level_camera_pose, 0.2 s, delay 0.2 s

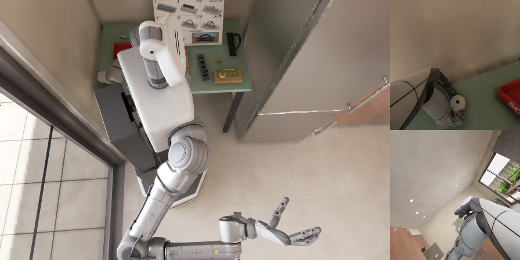R 354 794 22, 79 -13 60, 52 -37 -77, 104, tips 9 -10 133, 25 112 135, 7 113 135, -11 113 131. L -495 1247 833, 2 87 49, 100 -1 -2, 29, tips 14 -20 133, 16 -83 135, 7 -47 80, -11 -44 71. Base. Camera 1263, 2 93 36, 100 -2 0
R588699256579487560552463423104t500500500i500500500m500500500r500500500 L376812458502587549600499498029t500500500i500500500m500500500r500500500 B500500500

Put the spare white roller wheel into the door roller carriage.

R588698256579486560552463423104 L376812458501588548600500498024t500497500i500505500r500500499
